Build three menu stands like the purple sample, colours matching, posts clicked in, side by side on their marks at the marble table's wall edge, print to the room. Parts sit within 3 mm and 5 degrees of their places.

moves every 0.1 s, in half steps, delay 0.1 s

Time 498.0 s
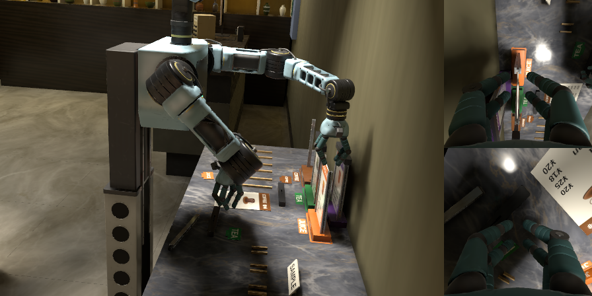C519 R515676609500600500578500563014t518485631i519515631m481515631r481485631e518609534 L593623588501600500400501509025t519521631i519479631m481479631r481520631e553561654

hold
hold
B496501500
B486505500
B471510500
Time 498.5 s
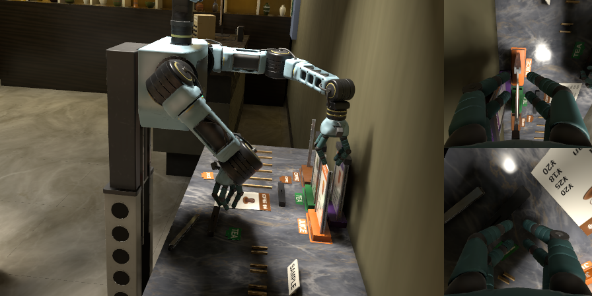C519 R514677610500600500578500563014t518485631i519515631m481515631r481485631e516609535 L592624589501600500400501509025t519521631i519479631m481479631r481520631e551561655

B457514500
B448517500
B444519500
B445518500
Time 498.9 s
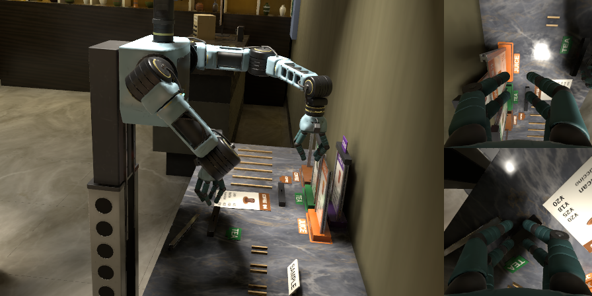C519 R493676620500600500578500563014t518485631i519515631m481515631r481485631e497609544 L571623598501600500400501509025t519521631i519479631m481479631r481520631e533561665

B452516500
B464512500
B479507500
L505502496
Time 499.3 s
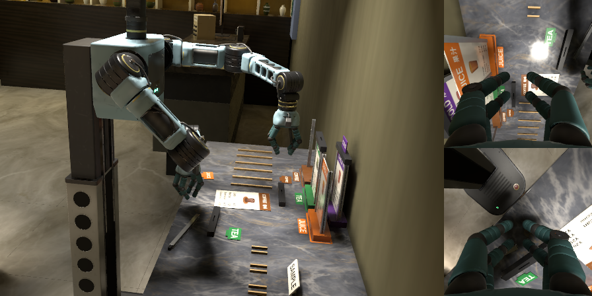C519 R478676627501600500578500563014t518485631i519515631m481515631r481485631e482609552 L556623606501600499400501509025t519521631i519479631m481479631r481520631e517561671

hold
hold
hold
hold
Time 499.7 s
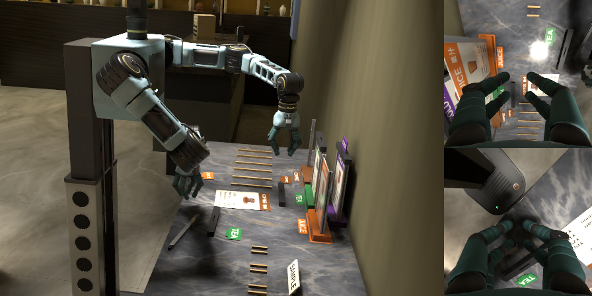C519 R480677626500600500578500563014t518485631i519515631m481515631r481485631e482609551 L558624605501600500400501509025t519521631i519479631m481479631r481520631e518561671

hold
hold
hold
hold
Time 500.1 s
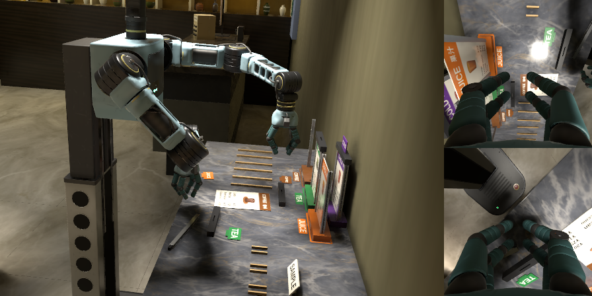C519 R479676627500600500578500563014t518485631i519515631m481515631r481485631e482609552 L557623606501600500400501509025t519521631i519479631m481479631r481520631e518561671

hold
hold
hold
R505494491500512500500t500489500i500511500m500511500r500489500
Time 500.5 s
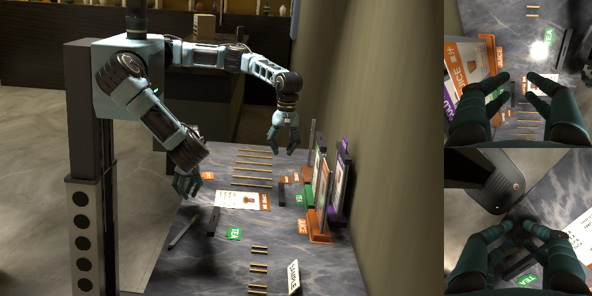C519 R479676627500600500578500563014t518485631i519515631m481515631r481485631e482609552 L557623605501600500400501509025t519521631i519479631m481479631r481520631e518561671

R515486481503526499500t500488500i500512500m500512500r500488500
R533476461504542500500
R549468441504554500500
R568464424503562502500
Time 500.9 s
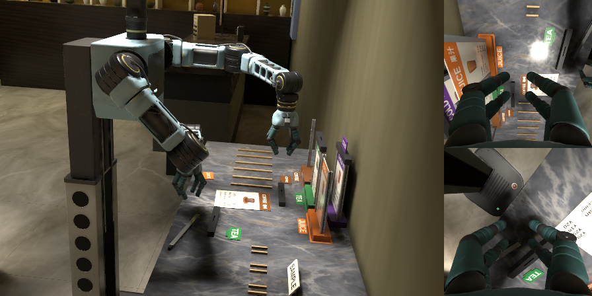C519 R483673622500600502588499548037t518473631i519526631m481527631r481474631e482608546 L557623606501600500400501509025t519521631i519479631m481479631r481520631e518561671

R579464413502566501500
R585466415499568502500e488482427
R583472423497566501500
R568480440496558500500
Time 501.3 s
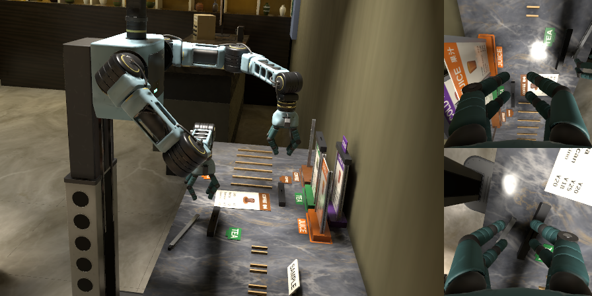C519 R496668609500600503599500514038t518473631i519527631m481527631r481473631e480605533 L557623605501600500400501509025t519521631i519479631m481479631r481520631e518561671

R550488457496548500500
R531494474496536500500
R518498485497524498500
R508500493498514499500
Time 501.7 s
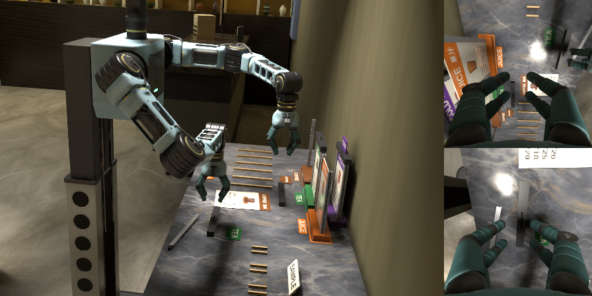C519 R502667603500600501600500491038t518473631i519527631m481527631r481473631e479604531 L557623605501600500400501509025t519521631i519479631m481479631r481520631e518561671

R504500497498508499500
hold
hold
hold
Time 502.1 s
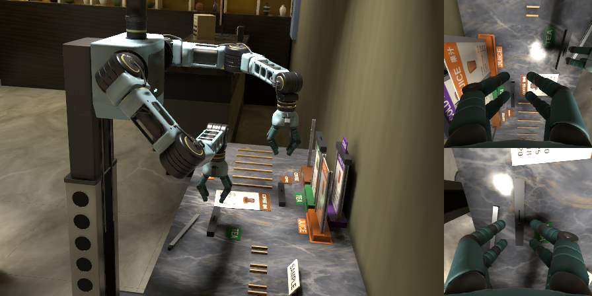C519 R503667603500600500599500487038t518473631i519527631m481527631r481473631e479604531 L557623605501600500400501509025t519521631i519479631m481479631r481520631e518561671

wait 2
R498528499
R501558498
R503584499
R503590499
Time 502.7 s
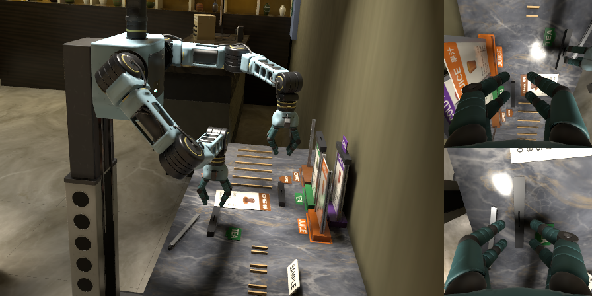C519 R504674603500600500599500487038t518473631i519527631m481527631r481473631e479606532 L557623605501600500400501509025t519521631i519479631m481479631r481520631e518561671

R503584499
R501572498
R498552499
R498534499
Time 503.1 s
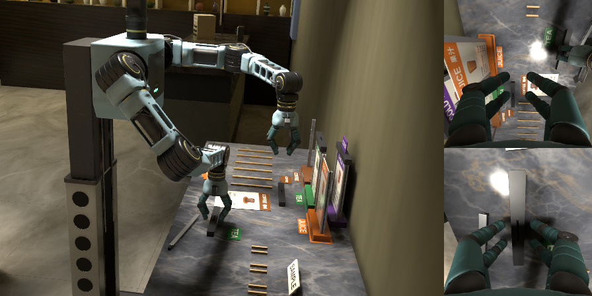C519 R504686603500600500599500487038t518473631i519527631m481527631r481473631e477609535 L557623605501600500400501509025t519521631i519479631m481479631r481520631e518561671

hold
hold
hold
R497500501t500505500i500494500m500494500r500506500
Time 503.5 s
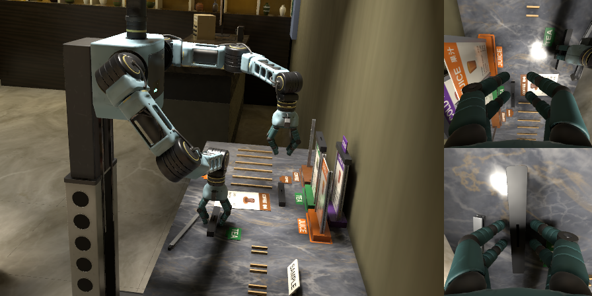C519 R504688602500600500599500487038t518473631i519527631m481527631r481473631e477609535 L557623605501600500400501509025t519521631i519479631m481479631r481520631e518561671

Rt500512500i500488500m500488500r500512500
Ri500488500m500487500r500512500
Rt500511500i500489500m500489500r500511500
Rt500506498i500489496m500489496r500511496
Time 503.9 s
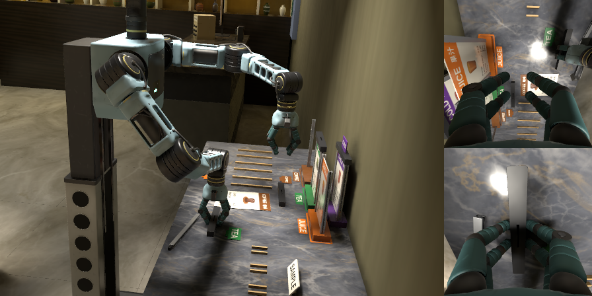C519 R504688602500600500599500487020t518482632i519519632m481519632r481482632e477609535 L557623605501600500400501509025t519521631i519479631m481479631r481520631e518561671

Rt500515492i500475487m500475487r500525487
Rt500523487i500463477m500463477r500536477
Rt500524487i500464477m500463477r500536477
R498496499t500523489m500464478
R498488499
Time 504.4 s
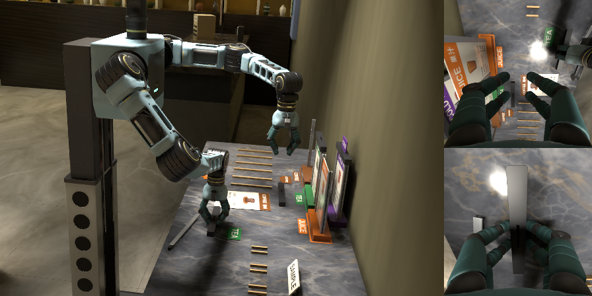C519 R504688602500600500599500487017t518483630i519517631m481517631r481484631e477609535 L557623605501600500400501509025t519521631i519479631m481479631r481520631e518561671

R498476499t500522489
R499456502e502494488
R499442502
R499450502
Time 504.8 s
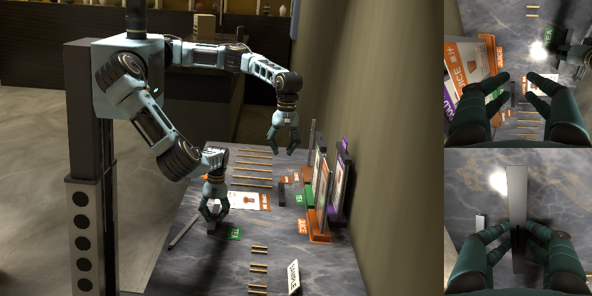C519 R504684602500600500599500487017t518483630i519517631m481517631r481484631e477608534 L557623605501600500400501509025t519521631i519479631m481479631r481520631e518561671

R498468499
R498486499
hold
hold
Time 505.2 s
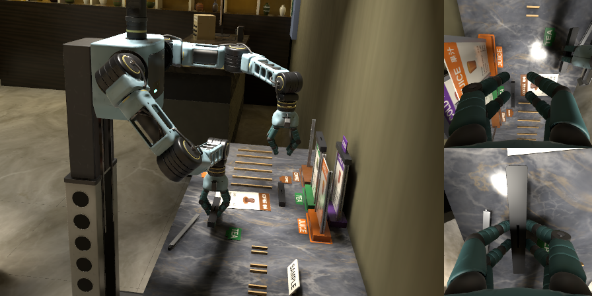C519 R504679602500600500599500487017t518483630i519517631m481517631r481484631e477607533 L557623605501600500400501509025t519521631i519479631m481479631r481520631e518561671

hold
L498488520
L501474539
L504458566
L508446585
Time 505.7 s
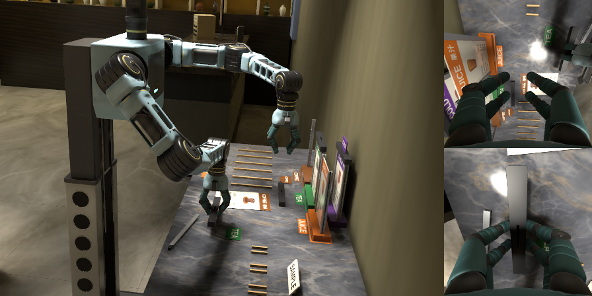C519 R504679602500600500599500487017t518483630i519517631m481517631r481484631e477607533 L557621608501600500400501509025t519521631i519479631m481479631r481520631e518560676

L510442597
L510440600
L508446587
L505456569
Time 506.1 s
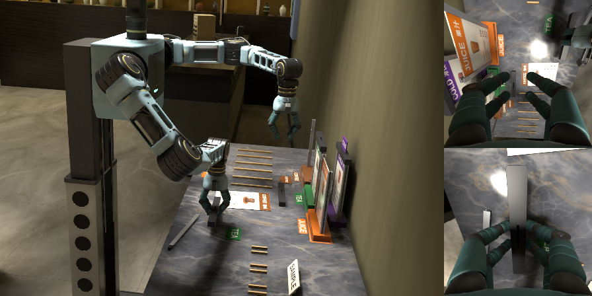C519 R504679602500600500599500487017t518483630i519517631m481517631r481484631e477607533 L559613623501600499400502509025t519521631i519479631m481479631r481521631e516556689

L502472545
L499486522
hold
hold
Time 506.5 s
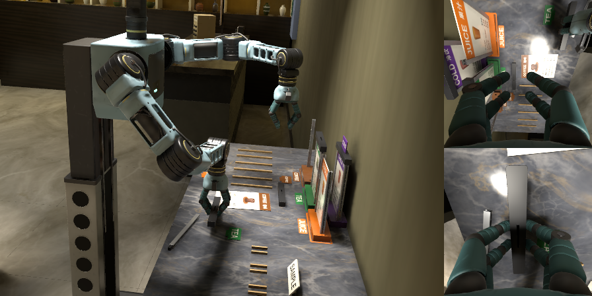C519 R504679602500600500599500487017t518483630i519517631m481517631r481484631e477607533 L560608630501600499400501509025t519521631i519479631m481479631r481521631e515555693

hold
B500501500
B503507500
B507518500
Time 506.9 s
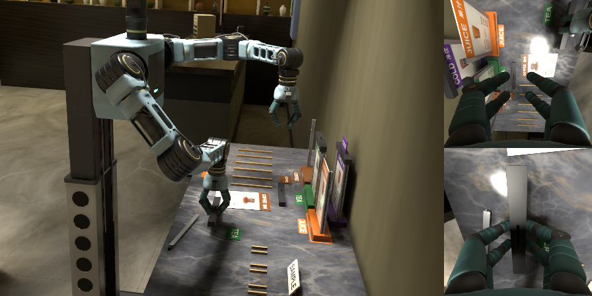C519 R504679603500600500599500487017t518483630i519517631m481517631r481484631e478607534 L560608631501600500400501509025t519521631i519479631m481479631r481521631e515555693

B512531500
R502500508 B517543500
B520553500
B522558500
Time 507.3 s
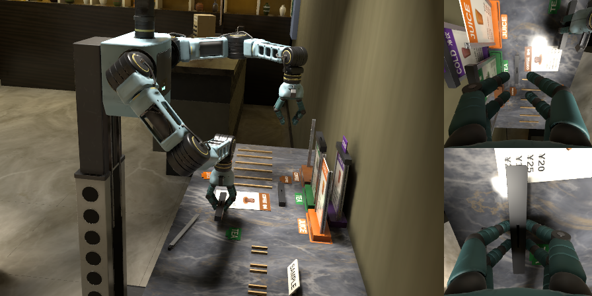C519 R513679618500600500599500487017t518483630i519517631m481517631r481484631e486607549 L569608646501600500400501509025t519521631i519479631m481479631r481521631e523555709

B523559500
B523557500
Rt500521490m500464477 B520553500
B517544500
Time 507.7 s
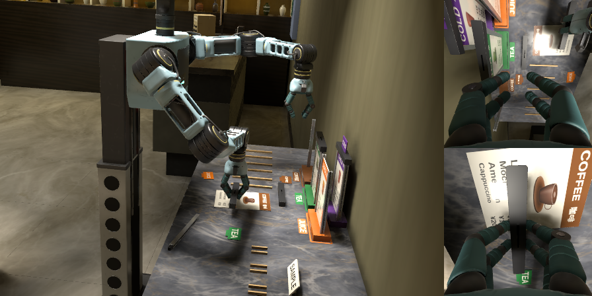C519 R525679641500600500599500487017t518483630i519517631m481517631r481484631e498607571 L581608669501600500400501509025t519521631i519479631m481479631r481521631e535555731

B513533500
B508521500
hold
hold
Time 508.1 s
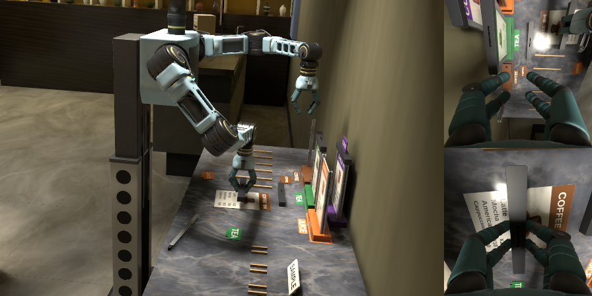C519 R530679651500600499599500487017t518483630i519517631m481517631r481484631e503607580 L586608679501600499400501509025t519521631i519479631m481479631r481521631e541555740

hold
hold
R502500505500498500500
hold
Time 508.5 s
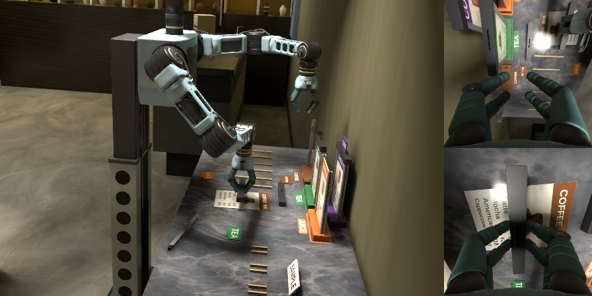C519 R529679650500600500599500488017t518483630i519517631m481517631r481484631e503607580 L586608677501600500400501509025t519521631i519479631m481479631r481521631e540555740

R499498502
hold
hold
hold
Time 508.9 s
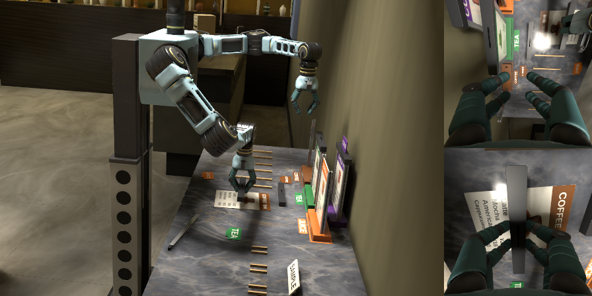C519 R530679650500600500599500488017t518483630i519517631m481517631r481484631e503607580 L586608678501600500400501509025t519521631i519479631m481479631r481521631e540555740

hold
hold
R515478490
R533454477501498503500
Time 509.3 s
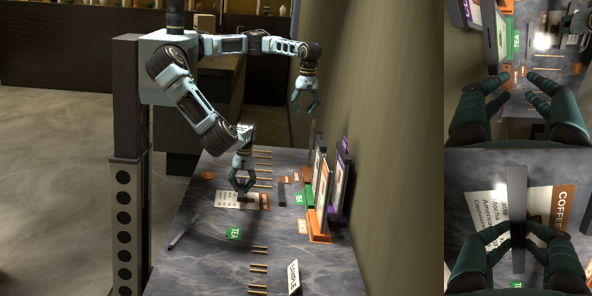C519 R530679650500600500599500488017t518483630i519517631m481517631r481484631e503607580 L586608678501600500400501509025t519521631i519479631m481479631r481521631e540555740

R558428462
R576410451500496504500
R589400444
R593396440500496504500
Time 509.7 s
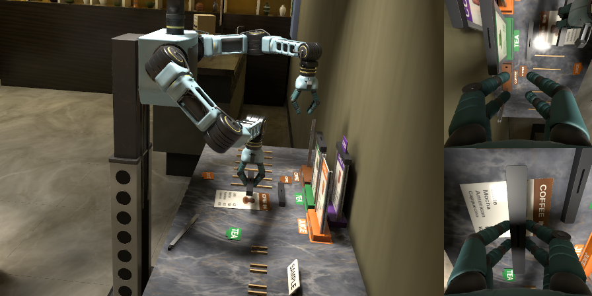C519 R540666643498600500599502490017t518483630i519517631m481517631r481484631e507600575 L586608678501600500400501509025t519521631i519479631m481479631r481521631e540555740

R595396437
R595396437
R598398436
R598400436
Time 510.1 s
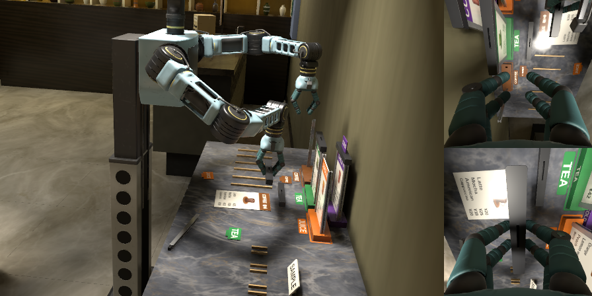C519 R556650633497600500600503491017t518483630i519517631m481517631r481484631e511591572 L586608678501600500400501509025t519521631i519479631m481479631r481521631e540555740

R601402435
R602402433499500497500
R603404432e529450514
R600408432
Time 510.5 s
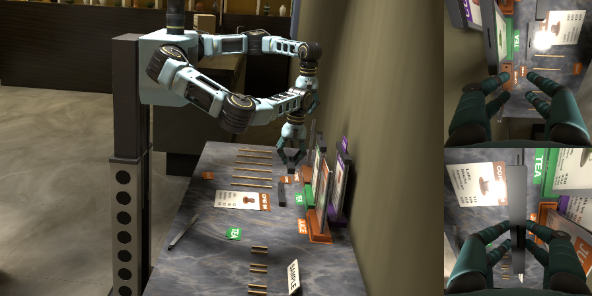C519 R572635623497600500600503491017t518483630i519517631m481517631r481484631e516583572 L586608678501600500400501509025t519521631i519479631m481479631r481521631e540555740

R589422440500500496500
R574438450498500495500
R553456463
R535470474
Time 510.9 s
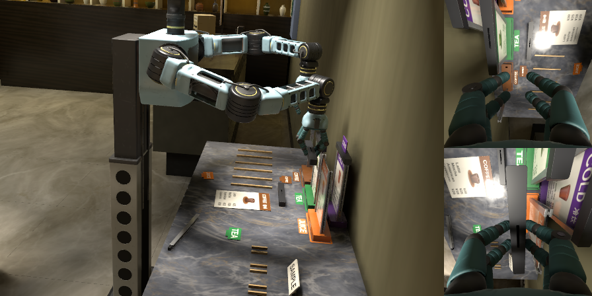C519 R585625614498600500600502491017t518483630i519517631m481517631r481484631e520576575 L586608678501600500400501509025t519521631i519479631m481479631r481521631e540555740

R520482484
R509492492499500497500
hold
R501498498
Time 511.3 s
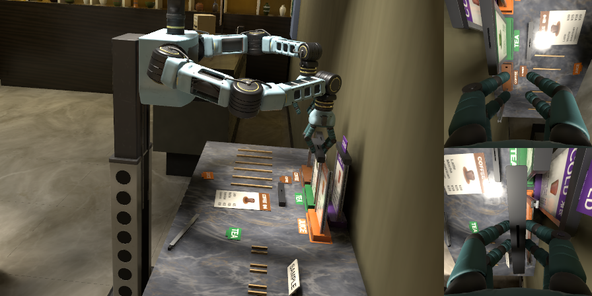C519 R588623612499600500600501491017t518483630i519517631m481517631r481484631e521575576 L586608678501600500400501509025t519521631i519479631m481479631r481521631e540555740

R498498499
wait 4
R496498500
hold
hold
hold
R510500483
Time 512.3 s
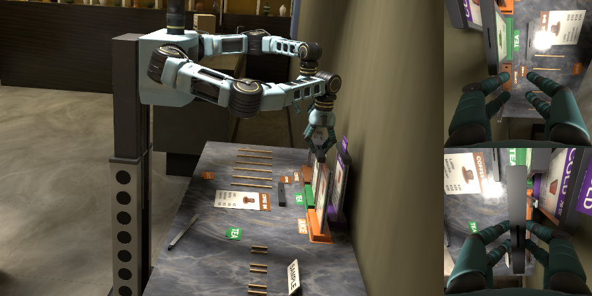C519 R588623612500600500600500491017t518483630i519517631m481517631r481484631e520575576 L586608678501600500400501509025t519521631i519479631m481479631r481521631e540555740

R521502466500502500500
R532502451
R534504448
R524510461
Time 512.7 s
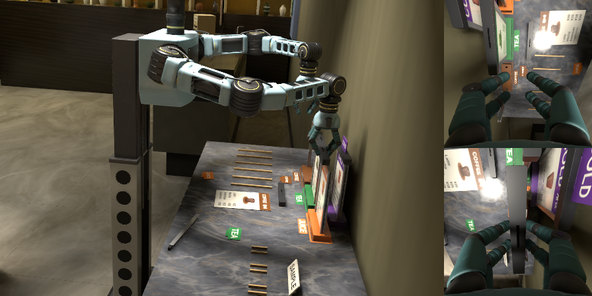C519 R592623606499600500600501490017t518483630i519517631m481517631r481484631e521573577 L586608678501600500400501509025t519521631i519479631m481479631r481521631e540555740

R513516477
Rt501521491m500464476
hold
R497502501499502497500
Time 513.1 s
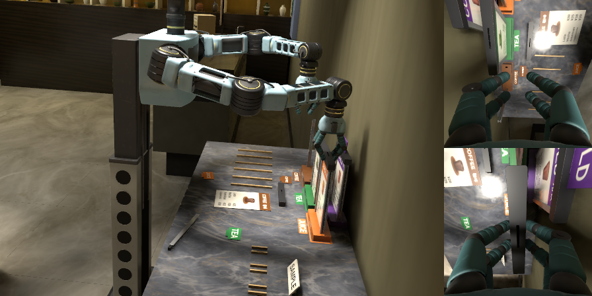C519 R594626603499600500600501490017t519483630i519516631m481517631r481483631e522573578 L586608678501600500400501509025t519521631i519479631m481479631r481521631e540555740

hold
hold
R496498500500500500500
R496498500
R496500500
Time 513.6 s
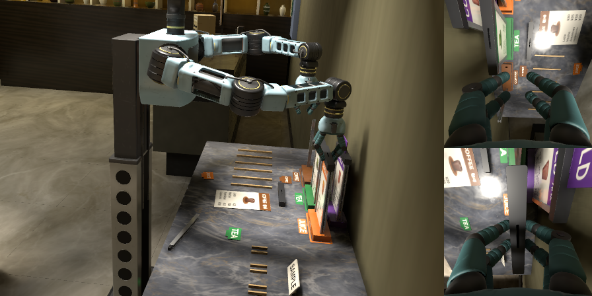C519 R594626603500600500599500489017t519483630i519516631m481516631r481483631e521574577 L586608678501600500400501509025t519521631i519479631m481479631r481521631e540555740

R496504500
R497508501
R497510501
R497510501
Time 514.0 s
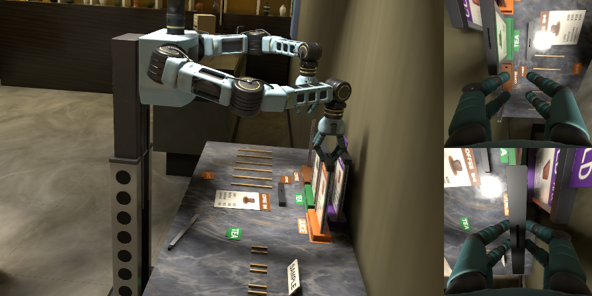C519 R594627603500600500599500489017t519483630i519516631m481516631r481483631e521574577 L586608678501600500400501509025t519521631i519479631m481479631r481521631e540555740

R496510500
R496510500
R497512498
R497498501
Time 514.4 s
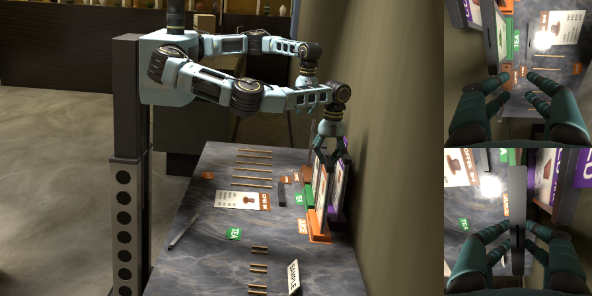C519 R594629603500600500599500489017t519483630i519516631m481516630r481483631e521575578 L586608678501600500400501509025t519521631i519479631m481479631r481521631e540555740

hold
Rt499521491m500465479r500537477
R497496498
hold
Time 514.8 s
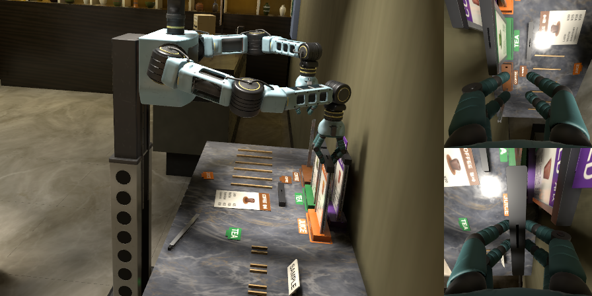C519 R594628603500600500599500489017t518483630i519516631m481516630r481483631e521574578 L586608678501600500400501509025t519521631i519479631m481479631r481521631e540555740

hold
R496492500
R496486500502498501500
R496482500
R495482502
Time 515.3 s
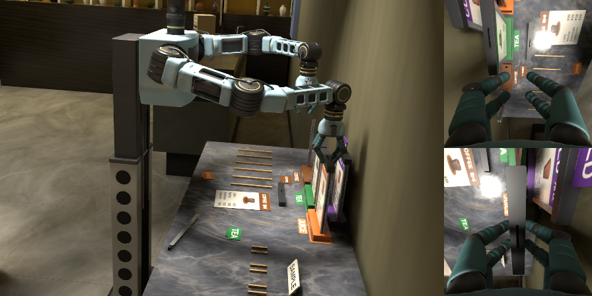C519 R594627603500600500599500490017t518483630i519516630m481516630r481483631e521574577 L586608678501600500400501509025t519521631i519479631m481479631r481521631e540555740

R491484508
R484486516
R477488524
R474488526
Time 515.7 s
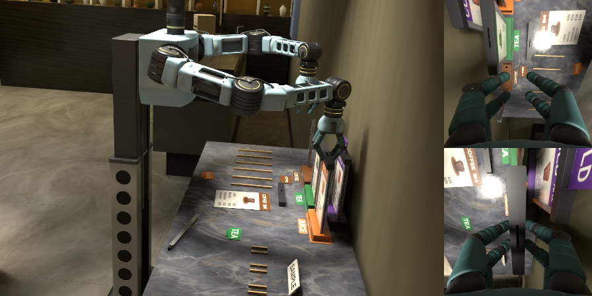C519 R593625604500600500600500490017t518483630i519516630m481516630r481483631e521574576 L586608678501600500400501509025t519521631i519479631m481479631r481521631e540555740

R474490526
R474490526
R474490526
R475490525
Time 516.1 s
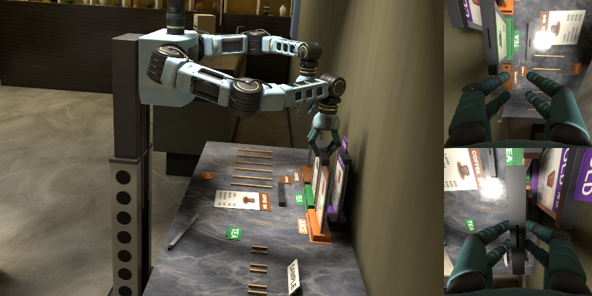C519 R590624608500600500600500490017t518483630i519516630m481516630r481483631e520574575 L586608678501600500400501509025t519521631i519479631m481479631r481521631e540555740

R480490519
hold
hold
hold
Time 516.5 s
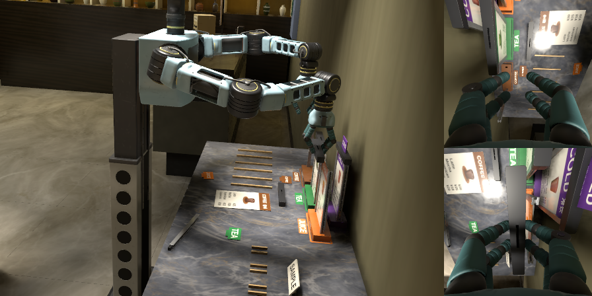C519 R587623611500600500600500490017t518483630i519516630m481516630r481483631e520574574 L586608678501600500400501509025t519521631i519479631m481479631r481521631e540555740

hold
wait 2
R512502484
R527506469498500499500
R541508456
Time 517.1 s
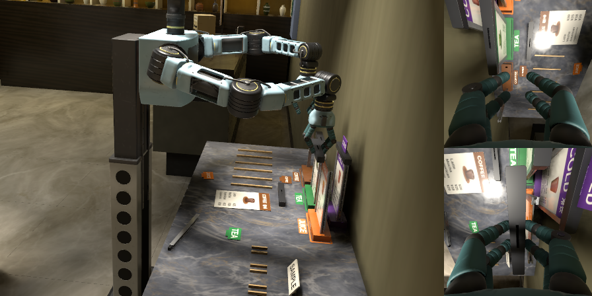C519 R589623609499600500600501490017t518483630i519516630m481516630r481483631e520574575 L586608678501600500400501509025t519521631i519479631m481479631r481521631e540555740

R542510455498502499500
R531512465
R516516479
R505512491
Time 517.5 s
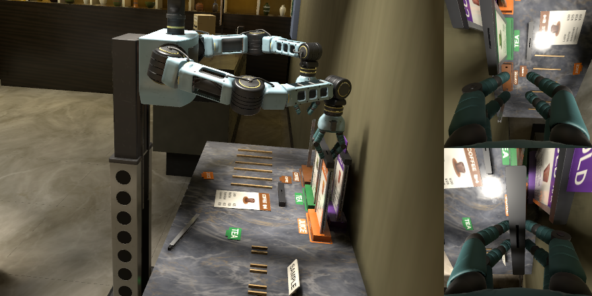C519 R594625603499600500599501489017t518483630i519516630m481516630r481483631e522573578 L586608678501600500400501509025t519521631i519479631m481479631r481521631e540555740

hold
hold
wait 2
Rt501522490m500465479r500537476
R496500500
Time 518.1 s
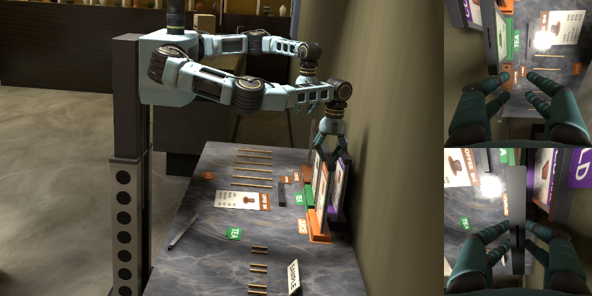C519 R595626603500600500599500489017t519483630i519516630m481516630r481483631e522573578 L586608678501600500400501509025t519521631i519479631m481479631r481521631e540555740

R496504500499498497500
R496508500
R496510500
R496512500500500500500
R497512501
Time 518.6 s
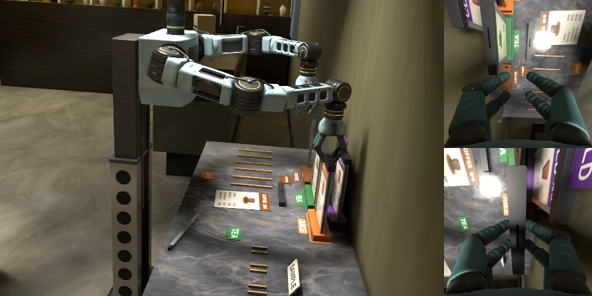C519 R595628603501600499600499490017t519483630i519516630m481516630r481483631e521574578 L586608678501600500400501509025t519521631i519479631m481479631r481521631e540555740

R497512501
R497512501
R497512501
hold
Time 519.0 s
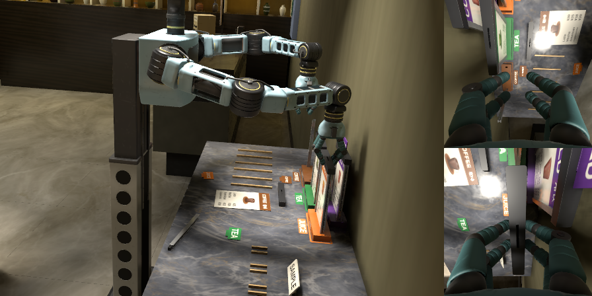C519 R595630603500600499599500490017t519483630i519516630m481516630r481483631e521575578 L586608678501600500400501509025t519521631i519479631m481479631r481521631e540555740

hold
R497498501
hold
hold
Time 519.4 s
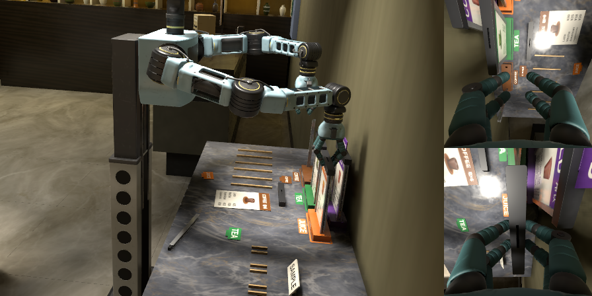C519 R595630603500600500599499490017t519483630i519516630m481516630r481483631e522575578 L586608678501600500400501509025t519521631i519479631m481479631r481521631e540555740

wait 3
Rt500511496i500481491m500481492r500521490
Rt500499500i500499500m500499500r500499500
Rt500498500i500502500m500502500r500498500
Rt500496500i500504500m500504500r500496500
